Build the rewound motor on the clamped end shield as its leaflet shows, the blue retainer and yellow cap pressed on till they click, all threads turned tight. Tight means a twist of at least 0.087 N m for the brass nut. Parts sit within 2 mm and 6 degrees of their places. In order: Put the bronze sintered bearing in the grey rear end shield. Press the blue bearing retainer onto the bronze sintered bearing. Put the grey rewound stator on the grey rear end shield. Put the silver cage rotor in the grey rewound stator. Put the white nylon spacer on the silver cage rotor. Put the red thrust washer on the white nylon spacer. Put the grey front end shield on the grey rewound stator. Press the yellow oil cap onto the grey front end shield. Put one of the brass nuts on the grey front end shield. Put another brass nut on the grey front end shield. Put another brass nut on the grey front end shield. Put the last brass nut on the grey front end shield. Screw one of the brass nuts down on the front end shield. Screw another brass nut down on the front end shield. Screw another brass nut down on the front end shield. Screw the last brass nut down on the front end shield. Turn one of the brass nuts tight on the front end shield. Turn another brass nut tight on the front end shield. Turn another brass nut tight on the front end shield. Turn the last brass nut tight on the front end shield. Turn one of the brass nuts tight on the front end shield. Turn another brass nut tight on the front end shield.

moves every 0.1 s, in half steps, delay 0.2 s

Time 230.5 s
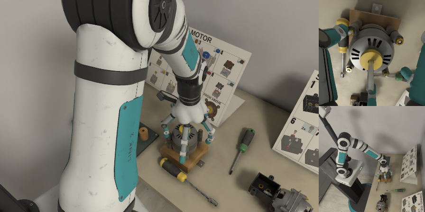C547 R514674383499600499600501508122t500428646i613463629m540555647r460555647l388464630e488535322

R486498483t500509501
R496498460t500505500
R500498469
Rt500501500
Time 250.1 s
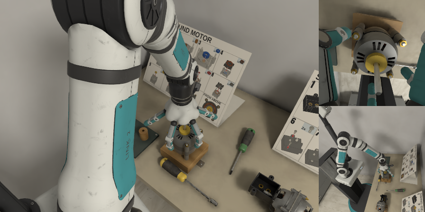C547 R508674383500600500506500400118t500435647i613463629m540555647r460555647l388464630e485533321

R502498496t500498500
R503498482
R506498472
R510498484
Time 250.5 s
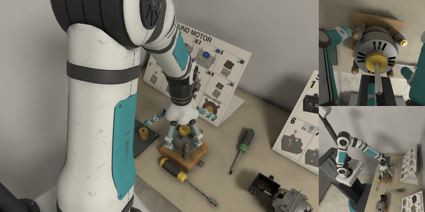C547 R508674383500600500506500400119t500433647i613463629m540555647r460555647l388464630e485533321

R517498499
R521498501
R522500495t500506501
R517500505t500508501
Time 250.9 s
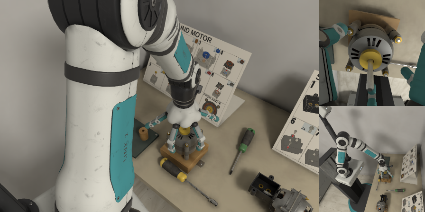C547 R510674381500600501507501400123t500427646i613463629m540555647r460555647l388464630e485533320

R507498518t500510501
R483498514t500508500
R466498499
R475498482t500499500
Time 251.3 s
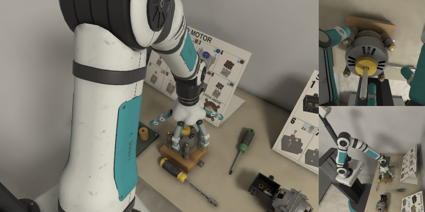C547 R513674383500600500506500400118t500434647i613463629m540555647r460555647l388464630e487534321

R496498470
R512498483t500498500
R517498499
R523500499
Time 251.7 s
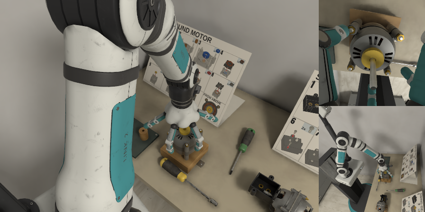C547 R508674380500600501506500400121t500429646i613463629m540555647r460555647l388464630e485533319

R521500494t500507501
R517498505t500509501
R507498518t500511501
R483500514t500508501
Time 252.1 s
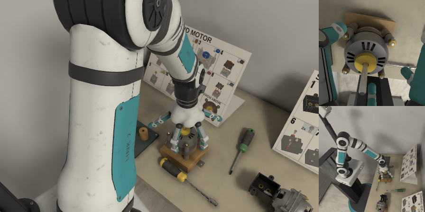C547 R512674381500600501506501400123t500427646i613463629m540555647r460555647l388464630e486533320

R464498503t500504500
R472496494t500501500
R491498495t500499500
Rt500496500
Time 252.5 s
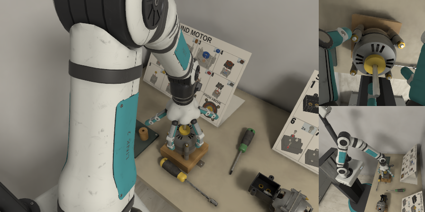C547 R508674384500600500506500400117t500436647i613463629m540555647r460555647l388464630e486534321

hold
R500494497
R499474498
R499448498
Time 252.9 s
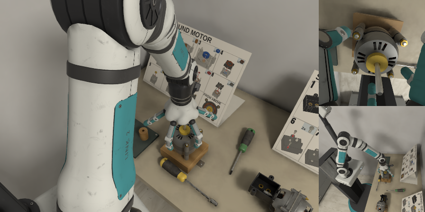C547 R508674383500600500506500400119t500433647i613463629m540555647r460555647l388464630e485533321

R500420497
R501406494500496500500
R503420487503478500500
R506444479508458501500t500502500m499499500r501499500l499499499
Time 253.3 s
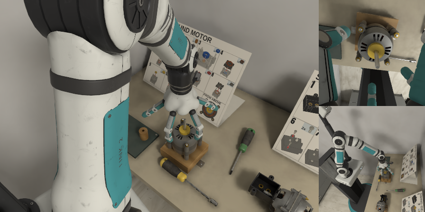C547 R508661383500600501506501400119t500433647i613463629m540555647r460555647l388464630e482530314

R508470472514442499500t500506500m497496500r503496500
R509490467516430495500t500509500m495494500r505493500
R509498464515428493500t500510500m494492500r506492500
R509498467515430493500m494491500r506491500
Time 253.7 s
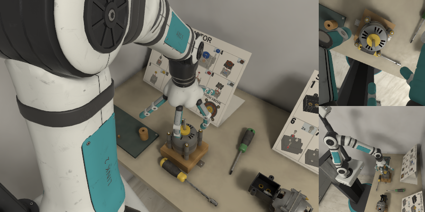C547 R509650379500600509541508409113t500437647i613463629m538553647r462553647l388463630e478526300

R510500468515434490500t500505500m494491500r506491500
R510500471515440490500t500505500m493491500r507491500
R505498481509462492500t500507500m493491498r507491498
R501498492503486497500t500509499m493490493r507490493
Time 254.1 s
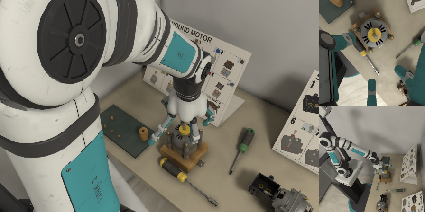C547 R511650372499598520581512443090t500446647i613463629m531542647r469542647l387463629e475524291

Rt500510496m493490490r507490490
Rt500511492m494492489r506491488
Rt500511489m494492492r505492492
Rt500510490m494492496r505492496
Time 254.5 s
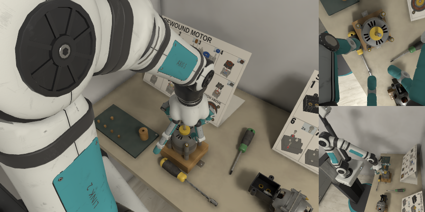C547 R511650371498597523588512454061t500457644i613463629m521529639r479529638l387463629e474524288

Rt500510494m494492498r506492499
Rt500508498m494491500r507491500
Rt500506499m496494500r505494500
Rt500504500m497496500r503496500
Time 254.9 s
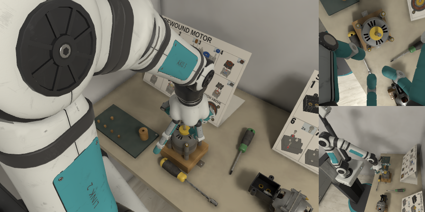C547 R511650371498597523588512453036t500471633i613463629m514520633r485520633l387463629e474524289

Rt500504500m497496500r502497500
Rt500505500m498497500
Rt500506500
Rt500505500
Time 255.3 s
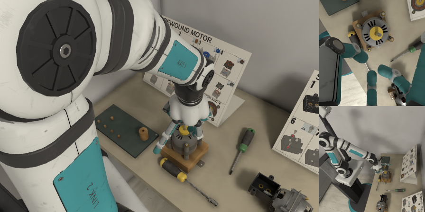C547 R511650371498597523588512453023t500477633i613463629m510514633r490514633l387463629e474524289

Rt500501499m499498499r501498499
R502516499t500501500m499498500r501498500
R502544499t500502500m499500500r501500500
R502566499t500503499i499500501m499499499r501499499l501501501
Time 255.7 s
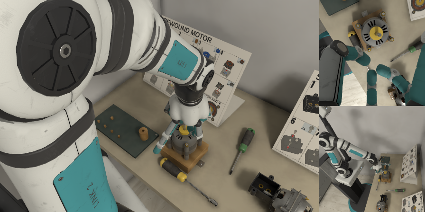C547 R511651371499597523588512453017t500482632i613463629m509512633r490513633l387463629e474524289

R500576497t500501500i501500500m499500500r501499500l500501500
R500572497m500499500r500499500
R502562496t500502499i498501502m499498499r501498499l502500502
R502540496t500501500i499500500m500499500r501500500l499499499
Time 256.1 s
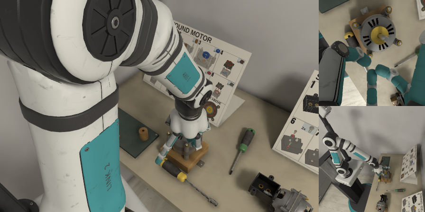C547 R511666371498597522588512453014t500484632i613463629m508512632r492512632l388464630e480526299

Rt500501499m499499499r501499499l500499500
Rt500501501i503499497m500501501r500501501l499500499
hold
hold
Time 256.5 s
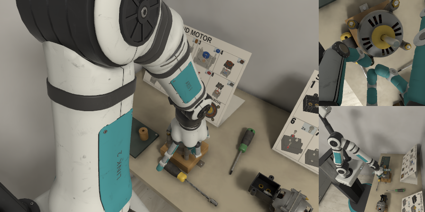C547 R512673371498597523588512453011t500485632i609465633m508510632r492511632l388463630e484528307

R499504498
R499512498i503499497l498499498
R499514498
R500510497t500501500i502499498m500499500r500499500
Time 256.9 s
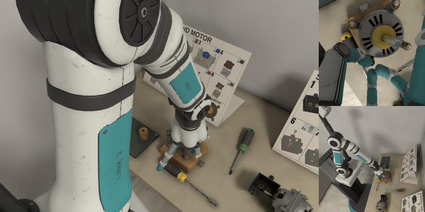C547 R511674371498597523588512453012t500486633i611464631m508511633r492511633l389464631e484528307

R500504497t500504500m498496500r502496500
Rt500505500m497496500r503495500
Rt500505500m496496500r500500499
Rt500504496m497497496r503496496l501500501
